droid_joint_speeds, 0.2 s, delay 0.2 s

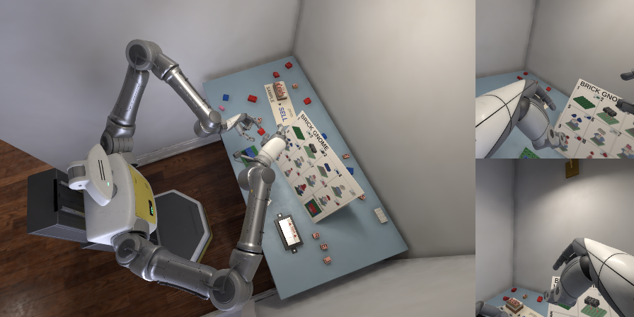R joints 101 60 -75 97 -127 23 -85, 707 22 1114, 34 75 -57, 82 6 56, 27, tips 14 21 135, 16 81 136, 7 47 80, -11 44 71. L joints 132 56 -118 116 -127 57 -7, 665 101 1001, 60 -54 -59, -67 -74 0, 32, tips 13 -17 134, 16 -84 135, 7 -47 80, -11 -43 71. Torso joints 525. Base. Camera 463 -411 1959, 8 40 -91, 95 -32 -5

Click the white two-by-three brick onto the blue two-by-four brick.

[0.00, 0.00, 0.00, 0.00, 0.00, 0.00, 0.00, 0.74, 0.000, 0.000, 0.000, 0.000, 0.000, 0.000, 0.000, 0.000, 0.000, 0.000, 0.000, 0.000, -0.25, -0.48, 0.17, 0.04, -0.25, 0.26, 0.38, 0.69, 0.000, 0.000, 0.000, 0.000, 0.000, 0.000, 0.000, 0.000, 0.000, 0.000, 0.000, 0.000, -0.001, 0.000, 0.000, 0.00]
